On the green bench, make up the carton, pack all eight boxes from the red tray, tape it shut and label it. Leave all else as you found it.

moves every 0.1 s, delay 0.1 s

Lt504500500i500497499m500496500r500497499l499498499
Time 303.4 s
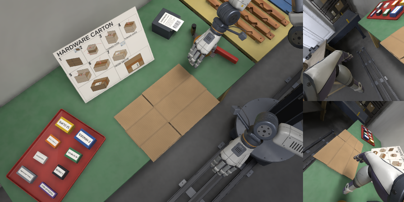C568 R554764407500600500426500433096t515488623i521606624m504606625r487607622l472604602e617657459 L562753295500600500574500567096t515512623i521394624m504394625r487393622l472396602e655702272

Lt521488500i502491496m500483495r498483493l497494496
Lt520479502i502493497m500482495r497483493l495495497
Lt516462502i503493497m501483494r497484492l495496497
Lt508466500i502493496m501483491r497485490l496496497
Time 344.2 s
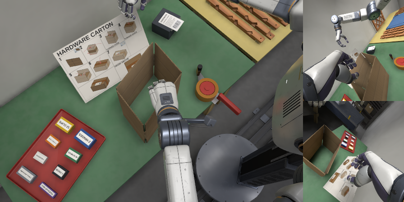C568 R480697417504600503432505427035t515522624i521571625m504572625r487572621l473574609e566682430 L507699333495594534512534407018t515470624i521437625m504437625r487436622l473435609e521658213

hold
hold
hold
hold
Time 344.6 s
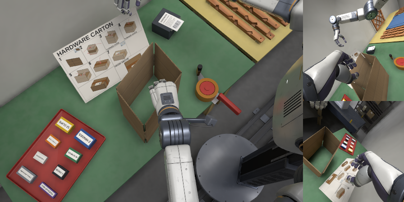C568 R479695418502600503435503424035t515522624i521571625m504572625r487572621l473574609e563680429 L507699333495594534512534407018t515470624i521437625m504437625r487436622l473435609e521658213

hold
L501500500
hold
hold
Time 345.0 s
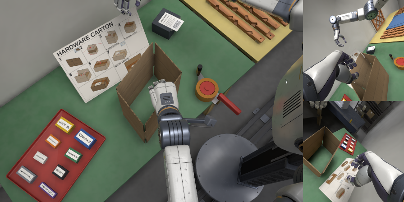C568 R478695418502600503435503424035t515522624i521571625m504572625r487572621l473574609e563680429 L507699333495594534512534407018t515470624i521437625m504437625r487436622l473435609e521658213

hold
hold
B501501499
B503505494
B507511487
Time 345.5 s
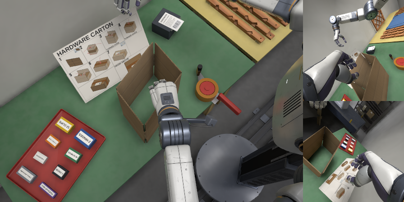C568 R478695418502600503435503424035t515522624i521571625m504572625r487572621l473574609e563680429 L507699333495594534512534407018t515470624i521437625m504437625r487436622l473435609e521658213

B511517480
R497501499 B514523473
B517529467
B519535461
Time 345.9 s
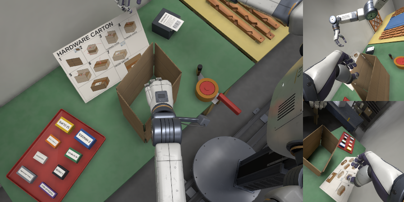C568 R479695421502600502430503428035t515522624i521571625m504572625r487572621l473574609e564680427 L503699334497594534507534406018t515470624i521437625m504437625r487436622l473435609e509658213

B521541456
B523547451
B523552447
L498500498 B522556444
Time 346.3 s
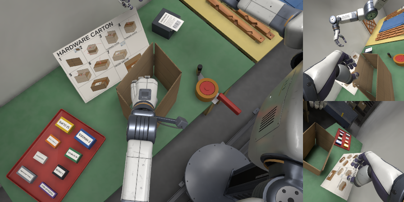C568 R481695425502600502422503438035t515522624i521571625m504572625r487572621l473574609e566680419 L493699336502594534494534406018t515470624i521437625m504437625r487436622l473435609e483658215

B522561440
B520565439
L500500500 B516568437
B513569437
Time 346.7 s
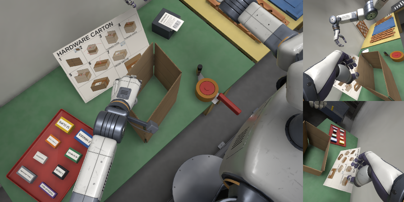C568 R485695426503600502412503453035t515522624i521571625m504572625r487572621l473574609e568680405 L481699336508594533477534409018t515470624i521437625m504437625r487436622l473435609e450658218

B511569437
B507568438
B503567439
B500563441
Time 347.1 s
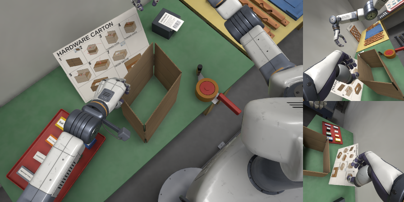C568 R493695420503600501404503471035t515522624i521571625m504572625r487572621l473574609e570680384 L471699333514594531460534415018t515470624i521437625m504437625r487436622l473435609e418658224

B497560444
B495555448
B493551452
B492544457
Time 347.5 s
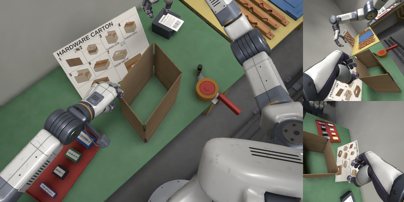C568 R503695411503600501401503488035t515522624i521571625m504572625r487572621l473574609e573680362 L466699328520594528446534423018t515470624i521437625m504437625r487436622l473435609e395658231

B492537463
B492531469
B494525475
B495518481
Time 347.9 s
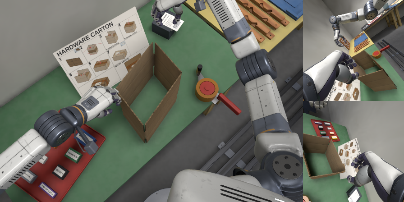C568 R510695402503600500400503500035t515522624i521571625m504572625r487572621l473574609e574680345 L464699324523594525437534430018t515470624i521437625m504437625r487436622l473435609e383658235

B496511489
B498505495
hold
hold
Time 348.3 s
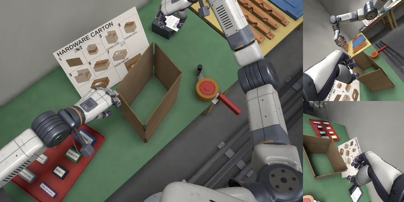C568 R513695398503600500400503504035t515522624i521571625m504572625r487572621l473574609e575680339 L464699323524594525435534432018t515470624i521437625m504437625r487436622l473435609e379658237

hold
hold
hold
hold
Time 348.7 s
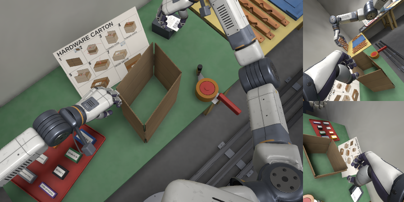C568 R514695399503600500400503504035t515522624i521571625m504572625r487572621l473574609e575680339 L465699323524594524435534432018t515470624i521437625m504437625r487436622l473435609e379658237

hold
hold
hold
R500502500 L500501500
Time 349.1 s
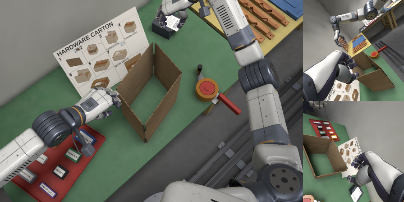C568 R513695399503600500400503504035t515522624i521571625m504572625r487572621l473574609e574680339 L464699323524594525435534432018t515470624i521437625m504437625r487436622l473435609e379658237

R500506500e500506500 L500506500e500506500
R500512500e500513500 L500513500e500513500
R500519500e500520500 L500520500e500520500
R500525500e500523500 L500525501e500523500
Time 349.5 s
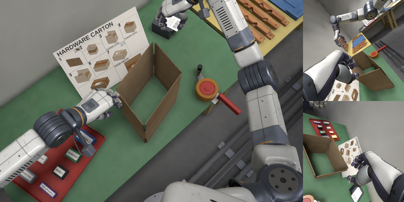C568 R513698399503600500400503504035t515522624i521571625m504572625r487572621l473574609e575682339 L464702323524594525435534432018t515470624i521437625m504437625r487436622l473435609e379661237

R500528501e501524499 L500527500e500524500
R500524501e500522500 L500524500e500523500
R500522500e500522500 L500522500e500522500
R500521499e500522500 L500521500e500522500
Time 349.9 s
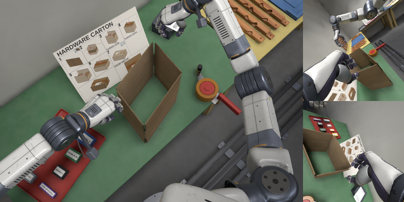C568 R513708399503600500400503504035t515522624i521571625m504572625r487572621l473574609e575692339 L464712323524594525435534432018t515470624i521437625m504437625r487436622l473435609e379671237

R500521499e500522500 L500521500e500521500
R500522500e500522500 L500522500e500522500
R500523500e500522500 L500522500e500522500
R500521500e500520500 L500520500e500521500
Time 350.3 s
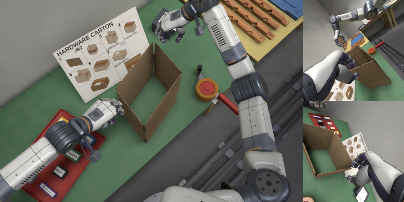C568 R513717399503600500400503504035t515522624i521571625m504572625r487572621l473574609e575702339 L464722323524594525435534432018t515470624i521437625m504437625r487436622l473435609e379680237

R500519500e500519500 L500519500e500519500
R500518500e500519500 L500519500e500519500
R500515500e499518501 L500515500e500518500
R500509500e499512501 L500509500e500512500
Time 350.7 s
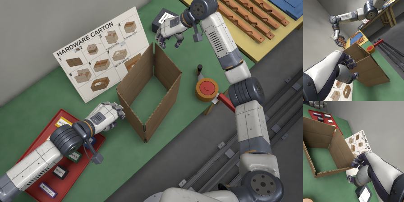C568 R513726399503600500400503504035t515522624i521571625m504572625r487572621l473574609e575710339 L464730323524594525435534432018t515470624i521437625m504437625r487436622l473435609e379689237

hold
hold
hold
hold
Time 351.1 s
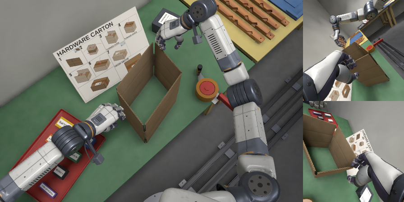C568 R513728399503600500400503504035t515522624i521571625m504572625r487572621l473574609e575713339 L464732323524594525435534432018t515470624i521437625m504437625r487436622l473435609e379692237

hold
R505511503t500505500i500496500m500495500r500495500l500494500 L505506503t500495500i500504500m500504500r500506500l500505500
R510522505 L511511505
R507529503t500505500m500495500 L517519509t500495500i500504500m500504500r500506500l500506500
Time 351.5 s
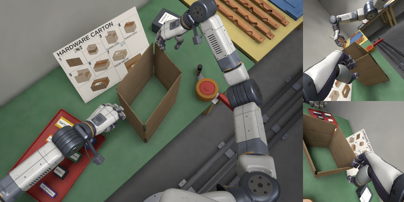C568 R514729399503600500400503504033t515523624i521571625m504571625r487571621l472573609e575713339 L465733323524594525435534432017t515469624i521437625m504438625r487437622l473435610e379692238

R499529498t500504500i500496500m500495500r500495500l500495500 L519522512t500496500i500504500m500504500r500506500l500506500
R489520491t500504500i500496500m500495500l500495500 L519517513t500496500i500504500m500504500r500506500l500506500
R483510487t500504500m500495500r500495500 L518508514t500496500i500504500m500504500r500506499l500506500
R482503484t500504500i501497500m500495500r500495500l500496500 L518502515t500496500i500504500m500504500
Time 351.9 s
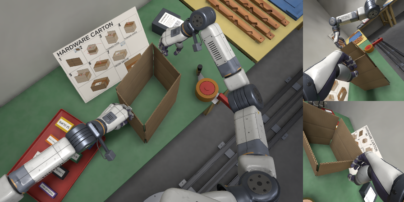C568 R514740398503600500400503504021t515529624i520565625m504564625r487565621l472565609e576719336 L473741328524594524435534432005t515463624i521443625m504443625r487445622l473443610e382697247

R484502482t499504500i501497501m500495500r500495500l500496500 L517502517t500496500i500504500m500503501
R487503481t499504500i501497501m500495500r500495500l500496500 L514503520t500496500i500505500m500501501r500501500
R491505480t500505500i500497501m500495500r500495500l500496500 L510505523t500495498i500503499m500498501
R494508479t500505500i500496500m500495500r500495500l500496500 L506508523t502482493i499509496m500502499
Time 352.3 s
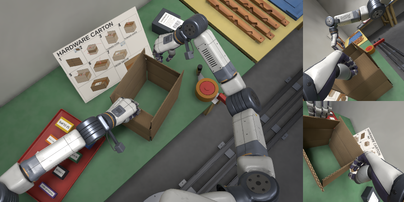C568 R508741392504600500400504504011t515533624i521560625m504559625r487560621l472561609e576723335 L479742333524594524435534432000t515460625i521446625m504451624r488449621l473447610e387700256

R496511479t500505500i500495500m500495500r500495500l500496500 L503511522t502477490i499512495m500503499
R497515480t500505500i501497501m500495500r500495500l500496500 L501514520t501487495i500507497m500501500e509503513
R498516484t500505500i501498501l500496500 L500515516t500497499i500502499m500499501e507502510
R500512491t500505498i500501500m500499499 L500511510500500500500t500499500i500501500m500499501
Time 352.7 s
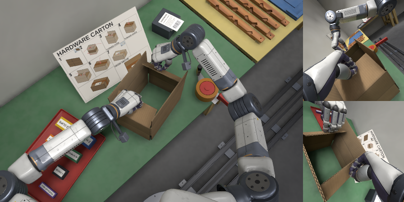C568 R505745383503600501400503504000t515538625i520551625m504552625r487553622l472555609e579729332 L481746343524594524435534433000t515456623i521449625m504451624r488450621l473447610e392701262

R500507497t502519493i499492497m500495498 Lt500498499
Rt501512496i500495498m500497499
Rt501505499i500498500m500499500 Li500499500
hold
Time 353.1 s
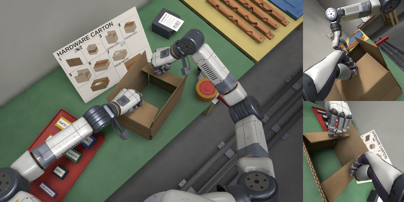C568 R505747381503600501400503504000t514542624i520550625m504549625r487551622l472553609e580730331 L482748345524594525435534433000t515459624i521449625m504451624r488450621l473447610e393701264

Rt501504499i500499500
hold
Rt501504499 Lt500497499
Ri501500500
Rt501504498
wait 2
R496505502 L503504499
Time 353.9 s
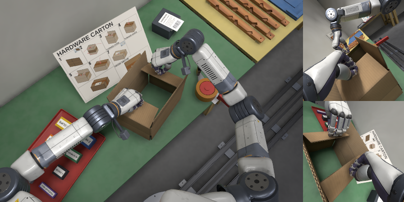C568 R505747381503600500400503504000t514540624i521550625m504550625r487551621l472553609e580730331 L482748345524594525435534433000t515459624i521449625m504452624r488450621l473447610e393701264

R491507503499498499500 L507506496500499500500
R489512498499496500500 L506512494500496500500
R490517491500494500500i500501500 L502517495499494500500
R492522489500494500500 L500521498499494500500t500497499i500501500
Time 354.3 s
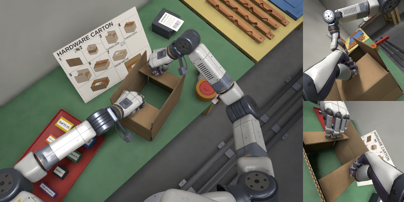C568 R502750380503600500400503500000t514540624i521549625m504550625r487551621l472553609e578731331 L484750344523594526437535430000t515458624i521447625m504451625r487449621l473447610e393704263

R496520492 L500521500t500497499
R502502496 L498505504t502484494i499510496m500504498
R507482498 L495487507t504471485i498518492m501508496
R512465498 L494472512t505464478i498522489m501510494
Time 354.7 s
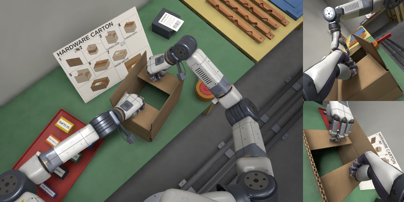C568 R501753377503600500400503496000t514541624i521551625m504550625r487551621l472553609e578734329 L483754345522594526440534428000t515455623i521447626m504451625r487449621l473447610e394710263

R517458497 L495465515500499500500
R521455497 L500463521499498502500t505468480e507469517
R525456495500501502500 L505466526496497506500i497522489
R531463487501506508500 L510478529492493512500
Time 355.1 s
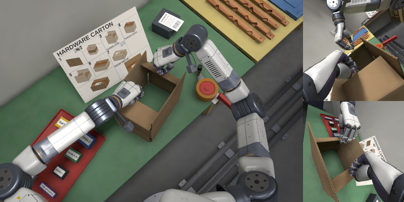C568 R508735376503600500400503496000t514541624i521551625m504550625r487551621l472553609e582728332 L482740352520595525441532426000t515451621i521447626m505451624r487449621l473447610e395700267

R535473479502512516500 L514491529489489517500i498523488
R536488473503517521500 L515500526488488519500
R532501470503519523500e565525445 L513502521489489517500t505473482i497521490m499509495
R523514470502517522500t501504499e558525438 L506502512494493511500t503480488i499516493m499506497
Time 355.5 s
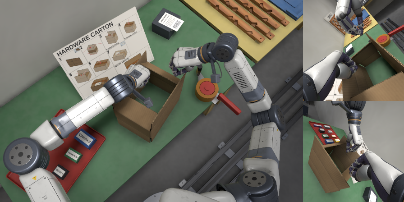C568 R521726367480598506403479515000t514541624i521551625m504550625r487551621l472553609e599731323 L486737363495599511447506415000t515450621i521446626m505450624r487449621l473447610e409688282

R514521472502514519500i500498499e536532437 L501501504t502488493i500512496m499504499
R504528479501510512500e513534449 Lt501498498i499506498m501501500
R496531488e501525467 L497501500500500500500t499512504i498495502m500498501
R494524496500501501500 Lt499512504
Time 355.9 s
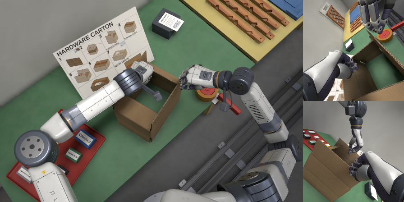C568 R525735357460591514415458530000t515541624i522551625m504550625r487551621l472553609e615744299 L487737364488599507451500413000t514445618i523452624m503452624r487449621l473447610e417685287

R498512499 Li500497502m500498501
R500503500
Lt499511503i501497501
Rt501504499 Lt498511503
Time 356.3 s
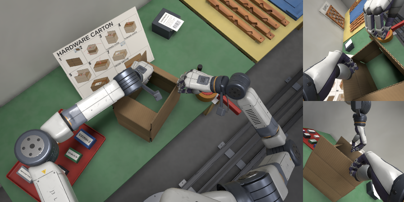C568 R525739356460590514415457530000t515541624i522551625m504550625r487551621l472553609e615747295 L487737365488599507451500413000t514446618i523450625m503452624r487449621l473447610e417684287

Rt501505499i499497499
L500500500t498509502i502496501m499497501
Lt497513503i502489503m499495502
Lt496530507i505469505m499480505r499491502l499498500
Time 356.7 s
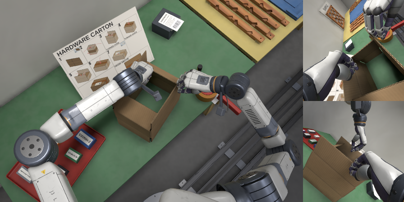C568 R524739356460591514415458530000t515542624i521552625m504550625r487551621l472553609e615747295 L487737365488599507451500413000t514447617i523451625m503453624r487449621l473447610e417685287

Rt501504499 Lt496565503i504443499m498451504r498466503l494482502
Lt498574491i503432484m499430490r497439495l492457497
Ri500497500 Lt501562482i497449481m502433480r498433483l494441483
Lt503534483i497469484m503461480r502454482l501448474
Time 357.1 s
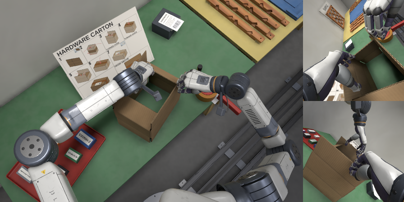C568 R524739356460591514415458530000t515542624i521552625m504550625r487551621l472553609e615747295 L487737365488599507451500413096t510514619i528389622m501395625r485405623l466419611e417684287

Lt503516489i496487491l503471480
Rt501503499i499498499 Lt503504496i497493495r503492494l503487488
Lt502502499i497496496r501496497l502495494
Lt502500500i498502500l501497496
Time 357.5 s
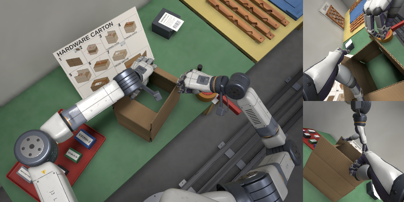C568 R524739356460591514415458530000t514541624i521551626m504550625r487551621l472553609e615747295 L487737365488599507451500413096t514537606i523370610m504369608r487371606l468377586e417684287

Rt501504499 Li499504501
Lt500500499i500500498l500498497
Ri501500500 Lt497499500i499498496
Rt501504499 Lt499499500
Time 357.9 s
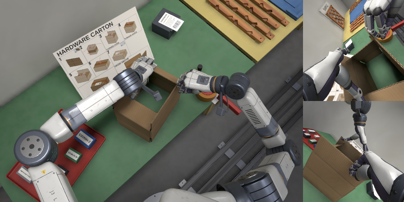C568 R524739356460591514415458530000t514540625i521549625m504550625r487551621l472553609e615747295 L487737365488599507451500413096t515537606i522371610m504369608r487370605l470377586e417684287

Ri501501500 Lt500499500
Rt501503499i500501500
Lt501500500
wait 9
Rt500503499
hold
hold
hold
hold
hold
hold
L500511500500501500500
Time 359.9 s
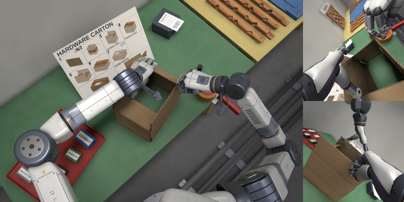C568 R524739356460591514415458530000t514540625i521549625m504550625r487551621l472553609e615747295 L487737365488599507451500413096t515536606i521370607m504369608r487370605l470377586e417684287

L500523500500503500500
Ri501502500 L499531500500503500500
L499533500500503500500
L499530499500503500500e499513499
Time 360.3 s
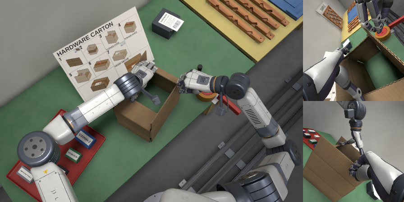C568 R524739356460591514415458530000t514540625i521549625m504550625r487551621l472553609e615747295 L487745365488599507448500414096t515536606i521370607m504369608r487370605l470377586e417689287

Ri500502500 L499527499
L500523500500501500500i500501501m500501500
L500522500
L500522500i501502501
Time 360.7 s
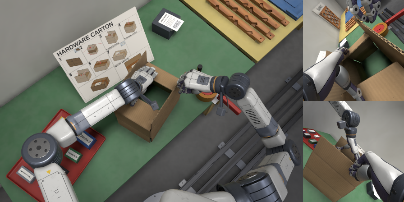C568 R524739356460591514415458530000t514540625i521549625m504550625r487551621l472553609e615748295 L486756365488599508446500416096t515537606i521369606m504369608r487370605l470377586e417695287

R499501501 L500521500
R491502501500503500500 L499516500i501502502
R481504502500506500500 Li501501501
R476505507
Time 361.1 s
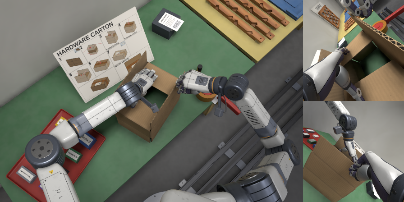C568 R523740356460591515415458532000t514540625i521549625m504549625r487551621l472553609e614748295 L487761365488599508446501416096t514537606i521371607m504369607r487370605l470377586e417698287

R477507514 Lm501501501
R481513518 Lt502500500
R485518519 Lt503500501i502500501
R490523518 Lt504500501i503500501
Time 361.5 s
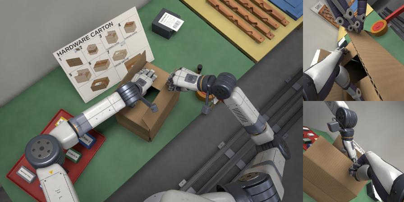C568 R514743361461590517416457535000t514539625i521549625m504548624r487550621l472553609e607750300 L486762365488599508446501416096t513536606i520371607m503369607r487370605l470377586e417698287

R494526518
R499527517t501504498 Lt505500500
R504527518 Li503501500m502502502
R506524516t500504498 Lt505500500
